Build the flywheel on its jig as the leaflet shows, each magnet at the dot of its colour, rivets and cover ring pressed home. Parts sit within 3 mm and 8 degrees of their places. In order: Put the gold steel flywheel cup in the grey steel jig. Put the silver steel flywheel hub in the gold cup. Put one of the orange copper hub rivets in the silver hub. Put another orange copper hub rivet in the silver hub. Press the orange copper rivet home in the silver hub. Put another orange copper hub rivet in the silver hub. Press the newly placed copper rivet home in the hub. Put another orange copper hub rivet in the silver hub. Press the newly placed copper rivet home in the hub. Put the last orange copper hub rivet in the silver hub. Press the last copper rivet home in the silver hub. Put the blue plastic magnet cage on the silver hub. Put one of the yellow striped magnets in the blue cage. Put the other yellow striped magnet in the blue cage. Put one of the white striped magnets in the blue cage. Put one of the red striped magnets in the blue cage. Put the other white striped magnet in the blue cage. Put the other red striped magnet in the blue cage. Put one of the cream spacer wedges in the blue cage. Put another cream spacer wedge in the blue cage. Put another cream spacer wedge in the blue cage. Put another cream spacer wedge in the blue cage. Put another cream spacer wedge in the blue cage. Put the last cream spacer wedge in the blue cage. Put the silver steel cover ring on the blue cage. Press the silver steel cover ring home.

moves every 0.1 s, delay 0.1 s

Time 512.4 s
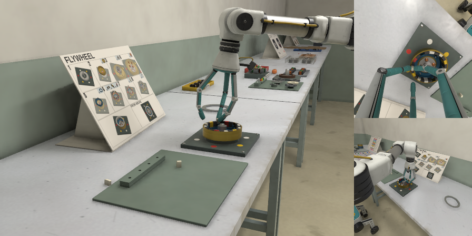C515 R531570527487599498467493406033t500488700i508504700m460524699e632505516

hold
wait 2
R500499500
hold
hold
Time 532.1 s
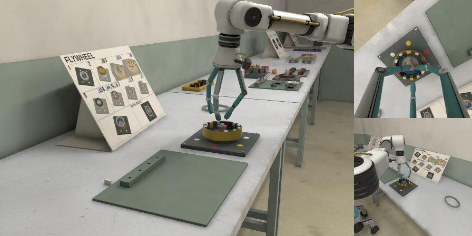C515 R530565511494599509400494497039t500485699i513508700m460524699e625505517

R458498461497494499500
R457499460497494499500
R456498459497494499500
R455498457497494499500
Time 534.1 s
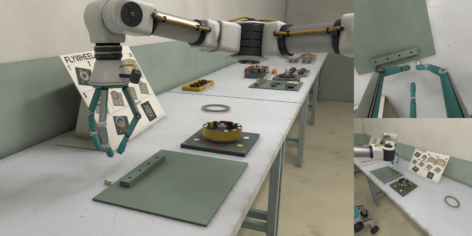C515 R463569448501600493407498464039t500485699i513508700m460524699e547511487

R491525491
R496517494
R499508498
hold
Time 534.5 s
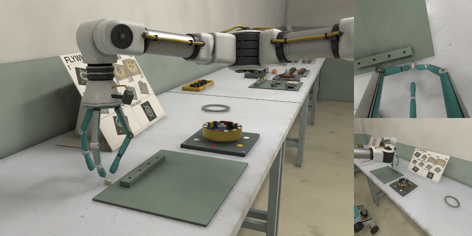C515 R459579445501600492408498462039t500485699i513508700m460524699e544515484

R501500499500500500500
R501499499
hold
hold
Rm502498500
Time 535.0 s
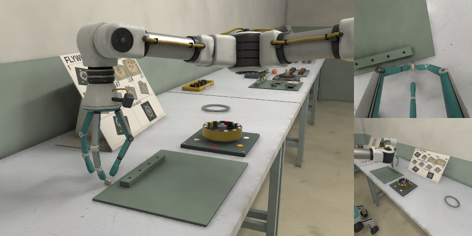C515 R459580445501600492408498462039t500485699i513508700m460524699e545516484

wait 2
Rm502499501
hold
Rm502499500
Rm503499500
Rm503499500
Rm503499500
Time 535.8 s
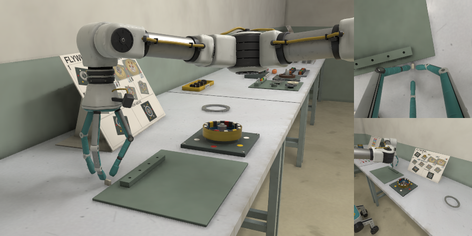C515 R459580445501600492408498462035t500485699i513508700m464521700e544516484

Rm503498500
hold
Rm502498500
Rm502499500
Rm502499500
Rm511494500
R500501498
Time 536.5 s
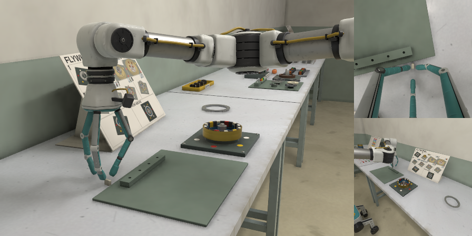C515 R459580445501600492408498462032t500485699i513508700m469518700e544516484

R500502498m510494500
R500504497m508495499
hold
R501501498
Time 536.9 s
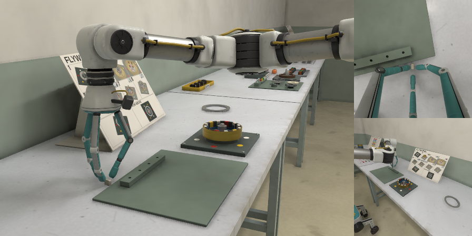C515 R459581444501600492408498462022t500485699i513508700m481511700e544517484

hold
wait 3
R501500499
R501501499
R501503499
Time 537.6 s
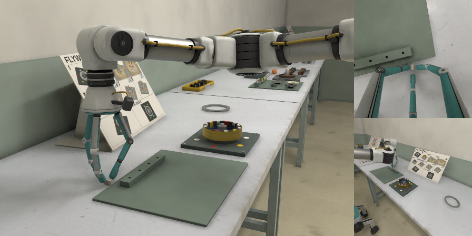C515 R459581444501600492408498462020t500485699i513508700m484509699e544517484

R501503499
R501503499
R501502499
hold
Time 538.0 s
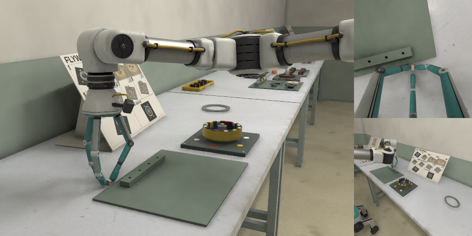C515 R459583444501600492408498462020t500485699i513508700m484509699e545518484

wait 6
Rt500501500i499499500
hold
hold
Rt500501500i498499500
hold
Rt500501500
Rt500501500i498499500
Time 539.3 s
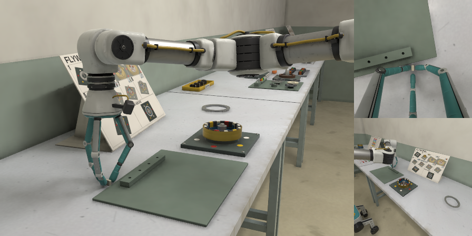C515 R459583444501600492408498462017t500487699i511506700m484509699e545518484

hold
Rt500501500i498499500
Rt500501500i498499500
Ri498499500
Rt500501501
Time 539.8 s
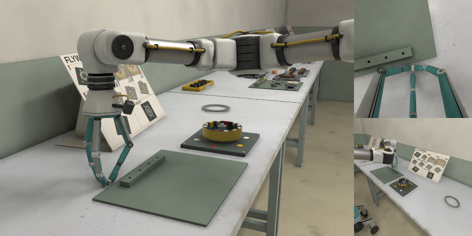C515 R459583444501600492408498462014t500488699i509505700m484509699e545518484

hold
Ri498499499
Rt500502500i498498499
hold
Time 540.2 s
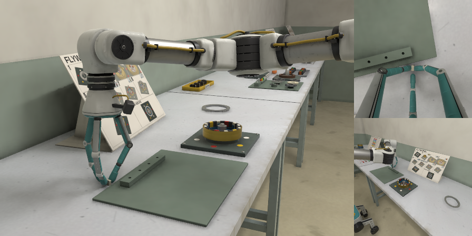C515 R459583444501600492408498462014t500488700i508505700m484509699e545518484

Rt500502500
Rt500503500i499498500
Rt500504499
Rt500505498i500497500
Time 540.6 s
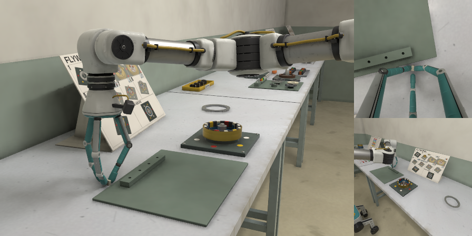C515 R459583444501600492408498462013t500490701i508505700m484509699e545518484

hold
hold
R500498499
R500496499
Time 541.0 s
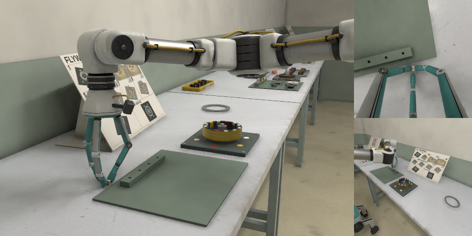C515 R459583444501600492408498462012t500491700i509506700m484509699e545518484

R500495499
R501494498
R501491498e499494501
R501489498
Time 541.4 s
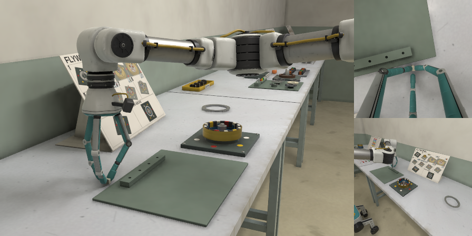C515 R459582444501600492408498462012t500492700i510505701m484509699e545517484

R501486499
R501486499
R501486500
R500487499
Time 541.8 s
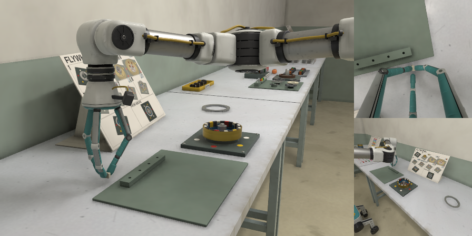C515 R459578444501600492408498462012t500492700i510505701m484509699e544515484

R500490499
hold
hold
hold
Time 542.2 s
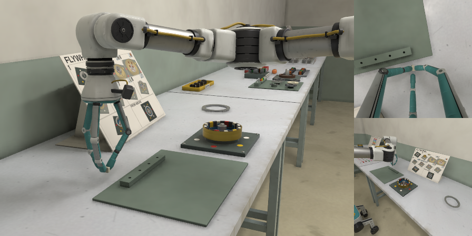C515 R459575444501600492408498462012t500492700i510505701m484509699e544513484

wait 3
R502498498502500502500
R504497497503500505500
R506497496505500508500
R508496496506500509500
R508496495506499510500
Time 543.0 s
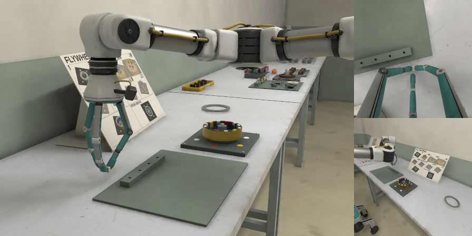C515 R460575444496600495408495462012t500492700i510505701m484509699e546514486

R509496495507499510500
R509496495507499511500
R510496494508500512500
R510496494508500513500
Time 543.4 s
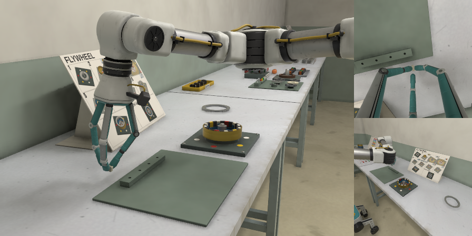C515 R462574443484599502409487460012t500492700i510505701m484509699e550515490

R511497494509500514500e514503511
R511497494509499514500
R511498494509499514500
R511498493509499515500
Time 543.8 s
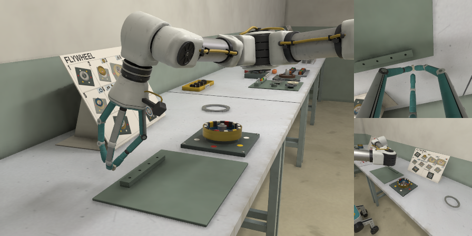C515 R464573443469594512412476458012t500492700i510505701m484509699e555516494

R511499493509500515500
R511499494510500515500
R511500494510500515500
R510502494510499515500
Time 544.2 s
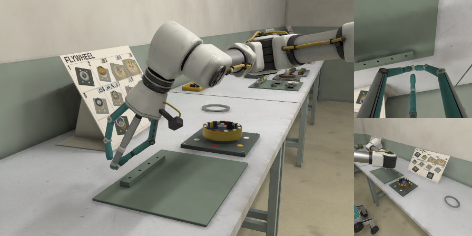C515 R466572442455587520417467455012t500492700i510505701m484509699e558519496

R510502493509499515500
R511503494509500515500
R510503494509500514500e505513500
R510503494509500514500
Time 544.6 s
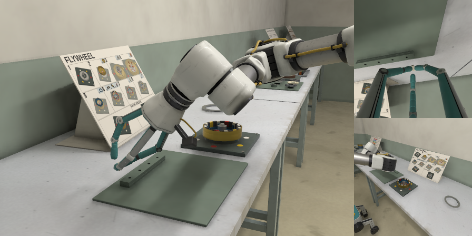C515 R469572440439573530425457450012t500492700i510505701m484509699e560524496

R509503495509499513500
R509504494508499513500
R508504495508499512500
R507504495507500511500
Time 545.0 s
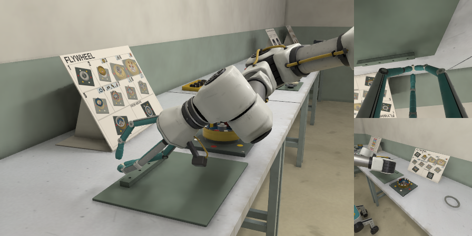C515 R471572440428560536432451445012t500492700i510505701m484509699e561529495

R506503496507500510500
R506503497506500509500
R505502497505500508500
Re501503499
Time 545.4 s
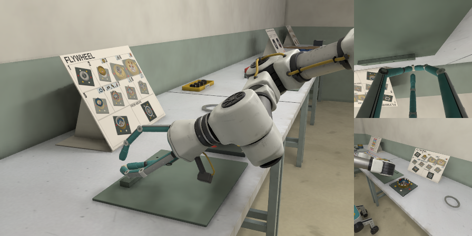C515 R473573439421547540439448441012t500492700i510505701m484509699e562533494

R502500498502500503500
hold
hold
hold
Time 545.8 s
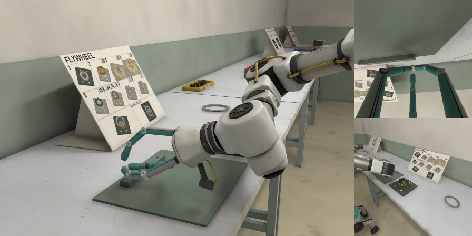C515 R473573438419542541441447439012t500492700i510505701m484509699e562534493

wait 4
R501501499
R501503499
R501505499
R501506499
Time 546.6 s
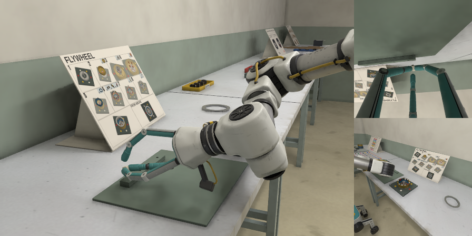C515 R474574439419542541441447439012t500492700i510505701m484509699e562535493

R501505499
R501504499
R500503499
R500503499
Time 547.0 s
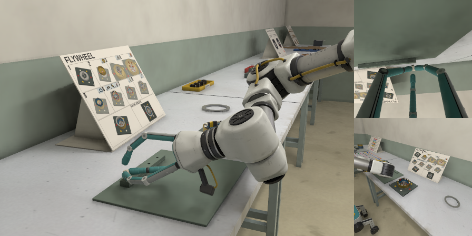C515 R474576439419542541441447439012t500492700i510505701m484509699e562536493

hold
hold
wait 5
R500500498
hold
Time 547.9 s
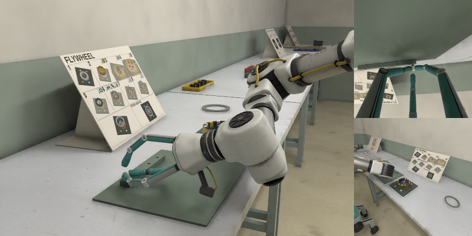C515 R474577439419542541441447439012t500492700i510505701m484509699e562536493

R500501498
hold
R501500499
hold
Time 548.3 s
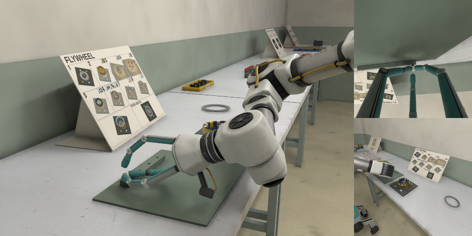C515 R473577438419542541441447439012t500492700i510505701m484509699e562537493

hold
hold
hold
hold
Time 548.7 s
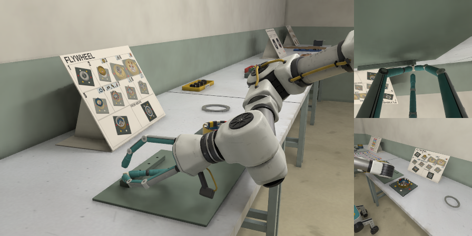C515 R474577438419542541441447439012t500492700i510505701m484509699e562537493

hold
Rt500499499i501501499
hold
Ri502501500
Rt500497500i503501500
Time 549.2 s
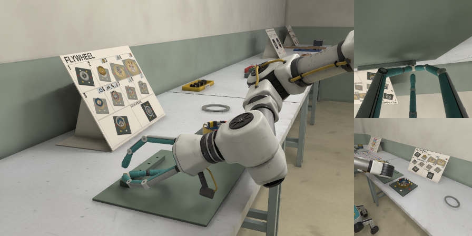C515 R474577438419542541441447439013t500491699i510506700m484509699e562537493

Rt500496501i503501501
Rt500497501i502501500
Ri502501500
hold
hold
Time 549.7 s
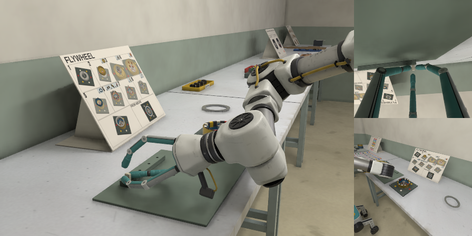C515 R474577439419542541441447439019t500487700i514508700m484509699e562537493

R500497499i501501499
R500495499
R500493499
R501493499
R501492499e499494503
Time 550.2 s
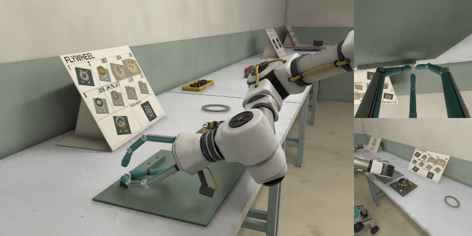C515 R473576439419542541441447439020t500487700i515509699m484509699e562536493

R501492499
R500491498
R500492498
R500492499499500497500
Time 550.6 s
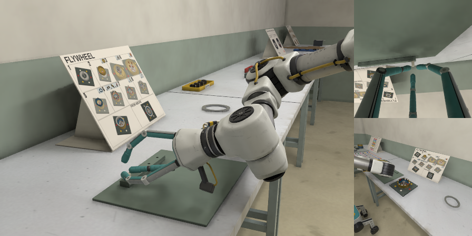C515 R474574439419542541441447439020t500487700i516509699m484509699e562535493

R500493499497500494500
R499494499496500491500
R499494499495499489500
R498494500494499488500
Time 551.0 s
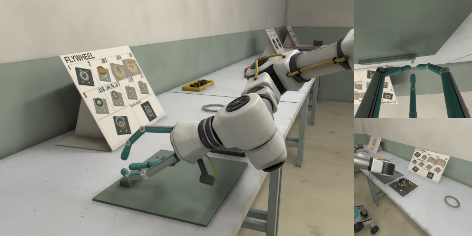C515 R474572438422548540438448441020t500487700i516509699m484509699e561533494

R498493501493499487500e501482507
R498493500493499485500
R498493500493500484500
R497494500493500483500
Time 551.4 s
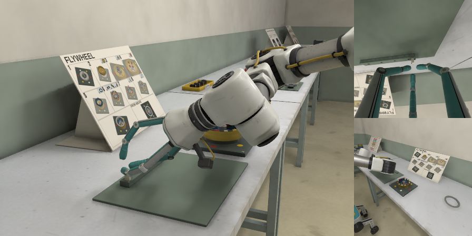C515 R473572439428560536433453443020t500487700i516509699m484509699e561528496

R497495501492500483500
R497495501492499483500
R497496501492499483500
R496496501492499483500
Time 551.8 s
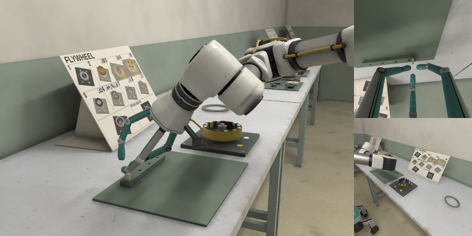C515 R473572439443577529424463447020t500487700i516509699m484509699e560523496

R496497500491499483500e495484500
R496498500492499483500
R497499500492499484500
R497499500493499484500
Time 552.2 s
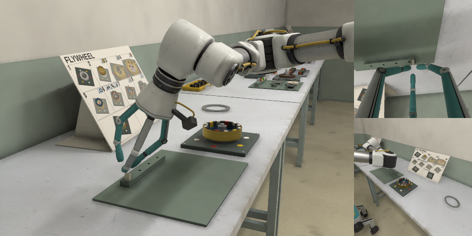C515 R473572439459589520418474449020t500487700i516509699m484509699e557517496

R496500501493499485500
R497500501493499486500
R497500500494500488500
R498500500495500489500
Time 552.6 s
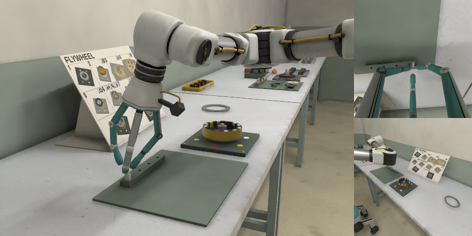C515 R473573439474596513415484450020t500487700i516509699m484509699e554515494

R498500500496500491500
R498500500497500494500
hold
hold
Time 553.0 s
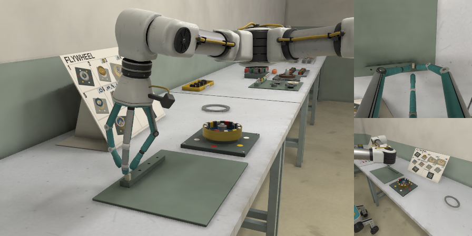C515 R472573439487599507414492450020t500487700i516509699m484509699e552514492

hold
R501499499
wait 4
Rt500498500m498502500
hold
Rt500498500m497502500
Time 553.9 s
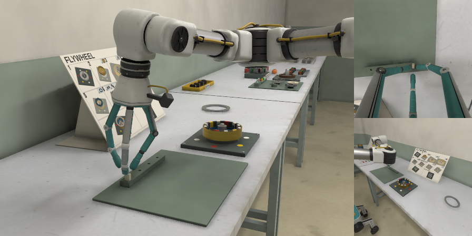C515 R472573439488599506414492450022t500486700i516509699m483510699e552514492

Rm497501500
Rm497501500
Rm497502500
Rm497502500
Rm497502500
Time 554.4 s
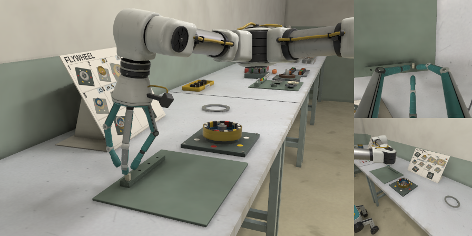C515 R472573439488599506414492450025t500485700i516509699m479512699e552514492

Rm497502500
Rm497502500
Rm497502500
Rm497502500
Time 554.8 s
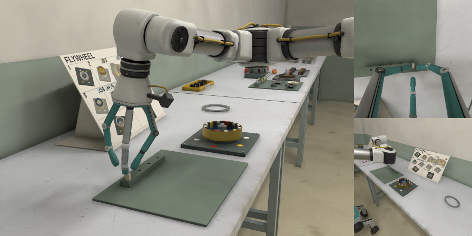C515 R472573439488599506414492450029t500485700i516509699m475515699e552514492

Rm497502500
Rm496502500
R500500498
R500503498m496502500
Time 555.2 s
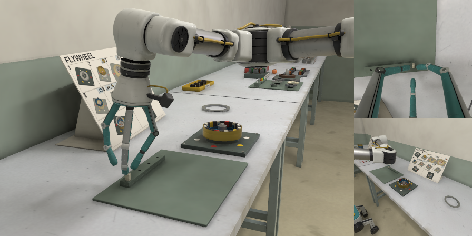C515 R472573439488599506414492450032t500485700i516509699m471517699e552514492

R500505497501501499500m497502500
R500506498m497502500
R500505498m497502500
R501506499
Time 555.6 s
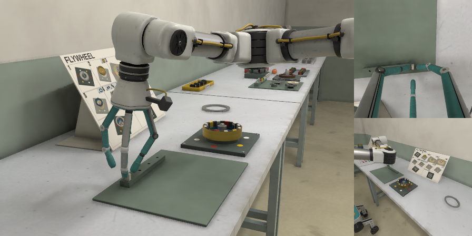C515 R472575439489599507413493451035t500485700i516509699m468519699e551514491

R501504499
hold
hold
hold
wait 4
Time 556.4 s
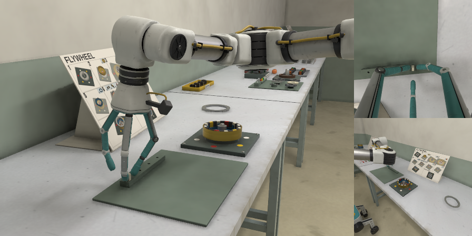C515 R472577439489599507413494451035t500485700i515509699m466520699e551515491

Rt500501500i499499500
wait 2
Rt500501500i498499500
hold
Rt500501500
Rt500501500i498499500
hold
Rt500501500
Rt500501500i498499500
hold
Rt500501500
Ri498499500
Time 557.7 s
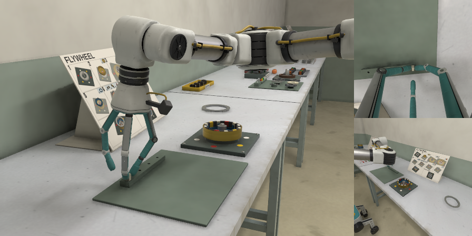C515 R472577439489599507413494451030t500488700i510506699m466520699e551515491

Rt500501500
Rt500501500
Ri498499500
hold
